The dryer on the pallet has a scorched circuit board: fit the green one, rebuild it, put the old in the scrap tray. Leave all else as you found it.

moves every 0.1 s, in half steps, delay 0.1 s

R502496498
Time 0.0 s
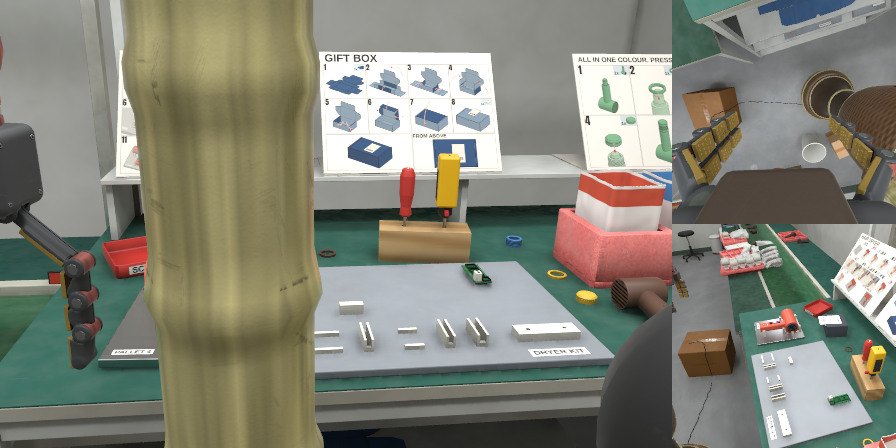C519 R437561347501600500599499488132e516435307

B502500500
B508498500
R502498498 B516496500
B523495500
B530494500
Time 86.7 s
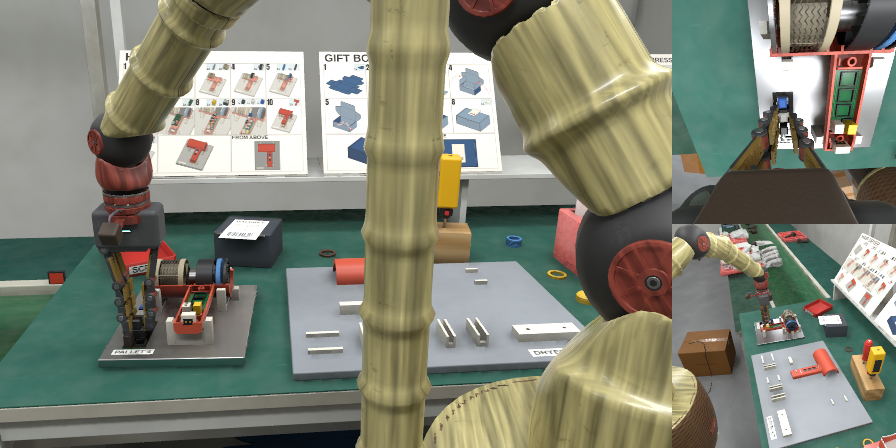C519 R428607451500600501600500507015e496476396

hold
R502480498
R502464498
R500446498
R505440497
R510444501
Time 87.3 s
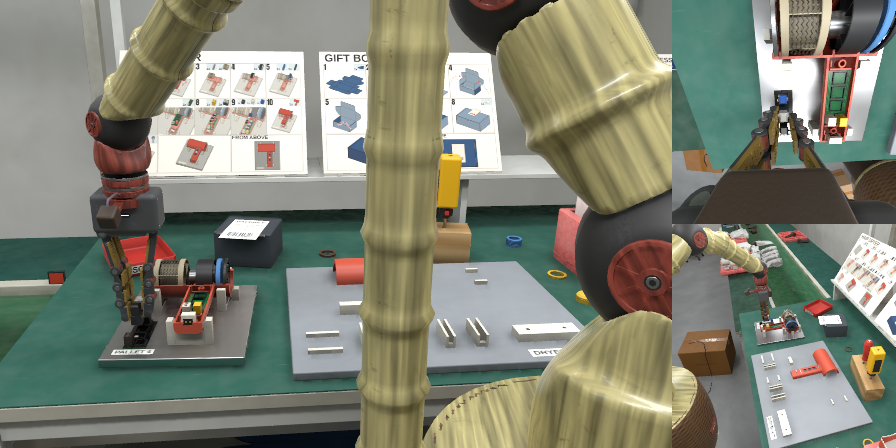C519 R428599451500600501600500507015e497472395

R521458507
R542472514498502500500
R557480522
R567490526
R565498524
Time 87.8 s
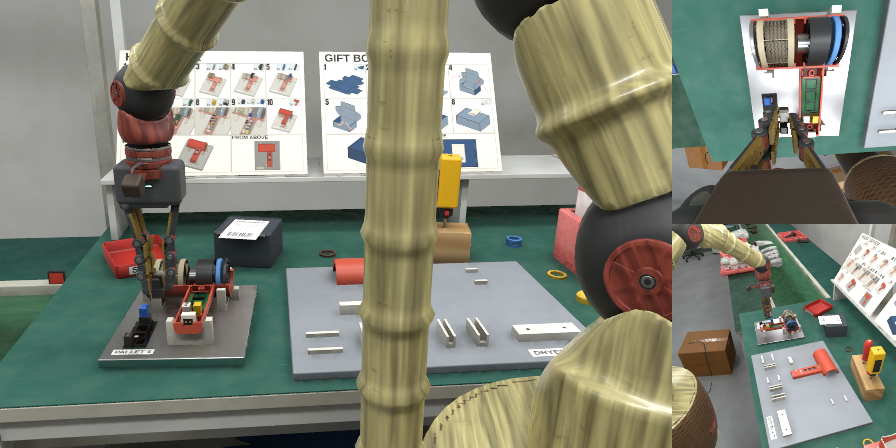C519 R437591455499600500600501506015e504466395

R552508518
R535512511500502498500
R519518507
R510520501
R507512497
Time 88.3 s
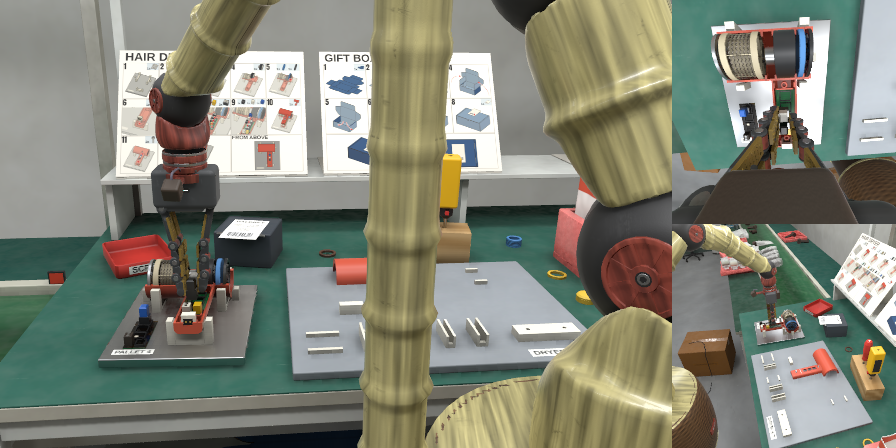C519 R447595459500600500600500505015e509465397

R505500497502500500500
hold
hold
hold
hold
hold
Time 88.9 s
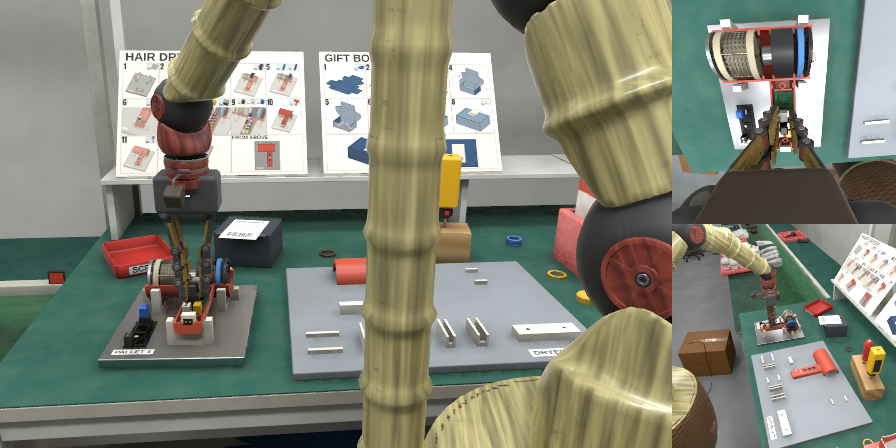C519 R448596459500600500600500505015e509465398

hold
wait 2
R502502498500498500500
R504506501
R504508501500498500500
R502504498
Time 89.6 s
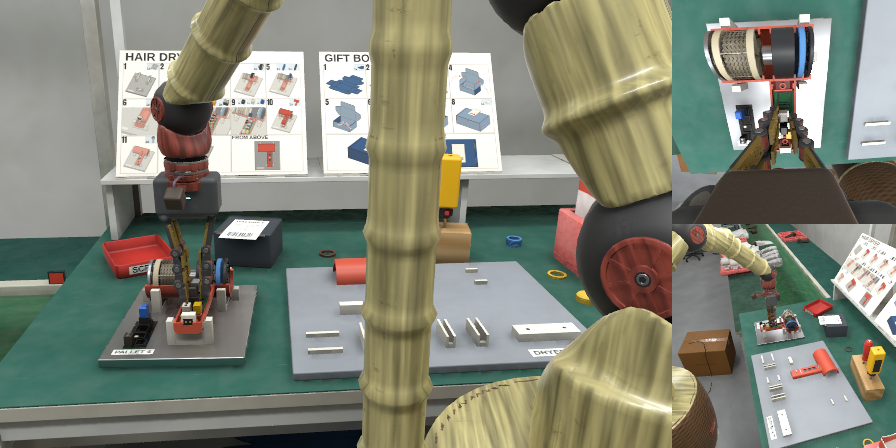C519 R448597459500600500600500506015e508466398

R503502496
hold
hold
R500496498500500500510
R500496498500500500508
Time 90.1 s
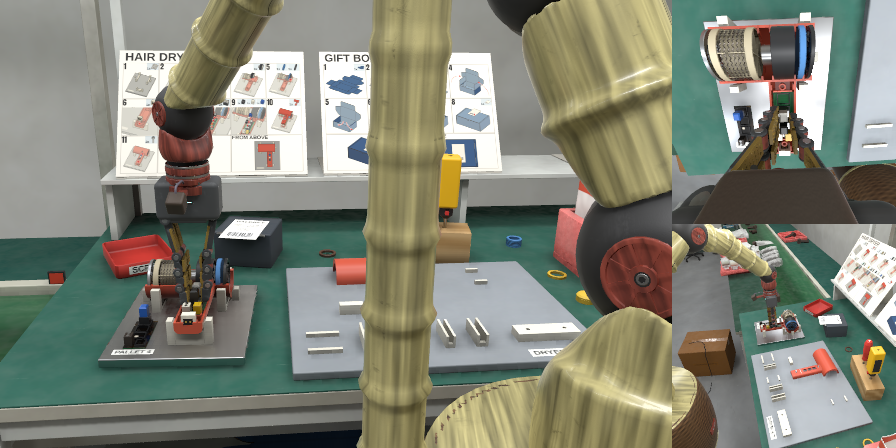C519 R448598459500600500600500507015e508467398

hold
hold
hold
hold
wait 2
R502482498
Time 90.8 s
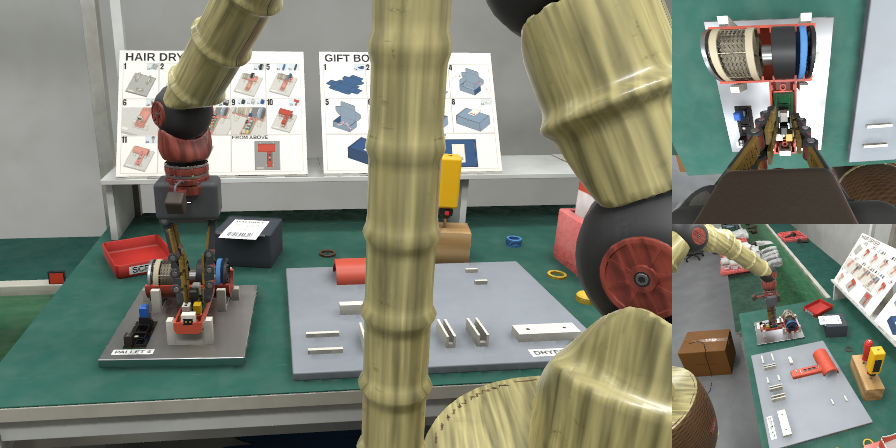C519 R448598459500600500600500507024e508467398

R502468498
R500458498
R496460497
R480468499
R462478500
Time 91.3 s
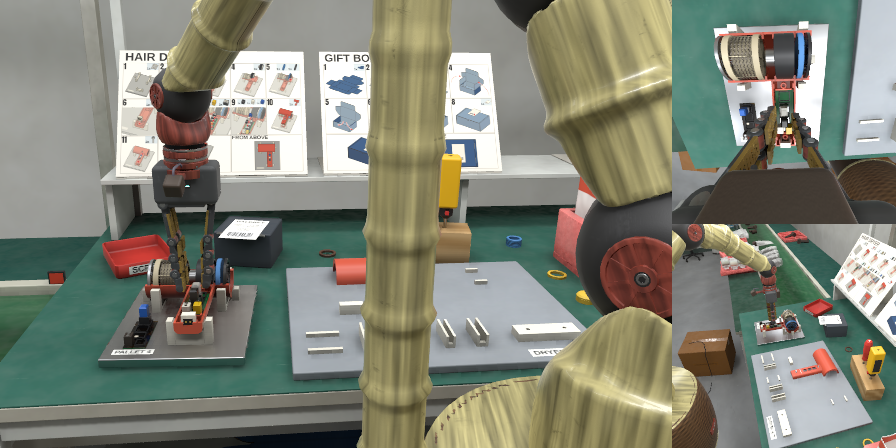C519 R448591459500600500600500507024e510464397

R443492500
R433502500
R437510501
R449514501500500502500
R468522499
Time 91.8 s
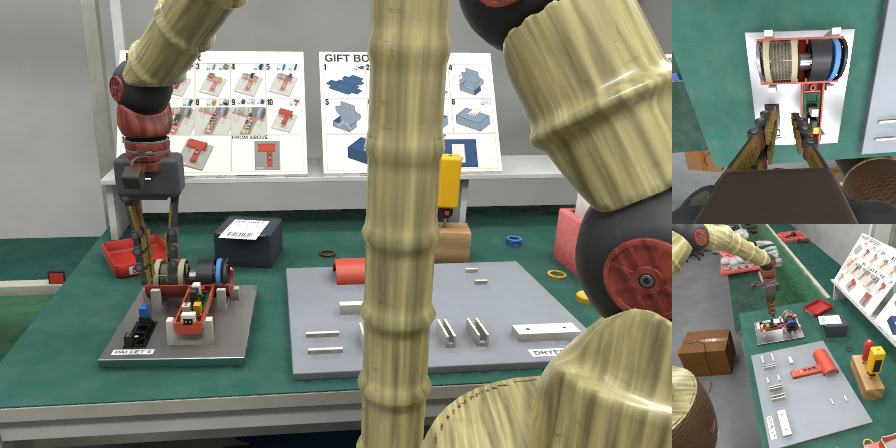C519 R433590460501600500600499507024e501470398

R480526499
R492526497
R498522498
R500510498
hold
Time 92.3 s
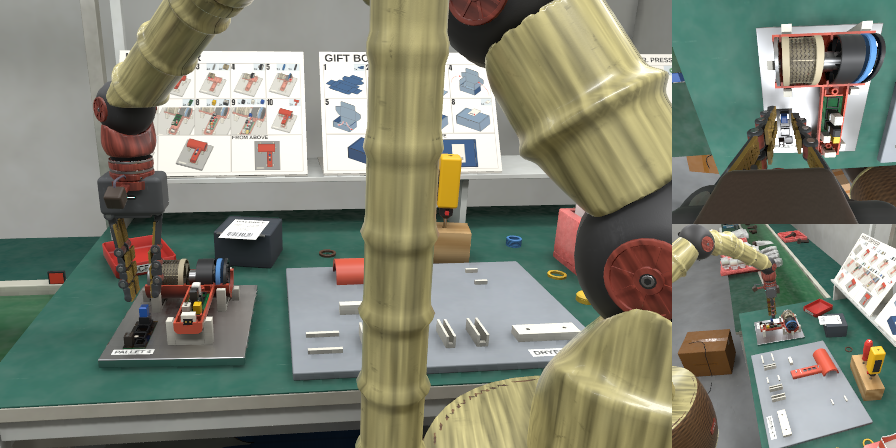C519 R427598461500600500600500507024e497476400

hold
hold
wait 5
R505506497
R505516497
R503524496
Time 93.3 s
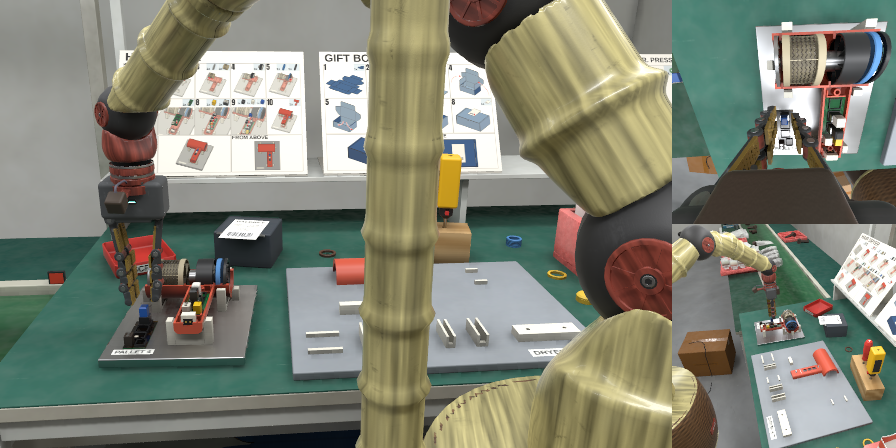C519 R427600461500600500600500507024e497477400

R500522498
R503520496
R505514497
R505506497
hold
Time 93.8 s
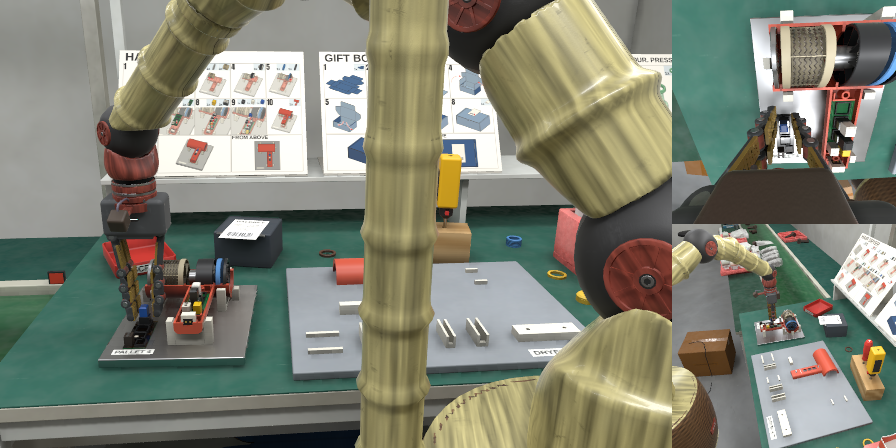C519 R427606461500600500600500507024e495480402

hold
R500496498500500500486
hold
hold
hold
hold
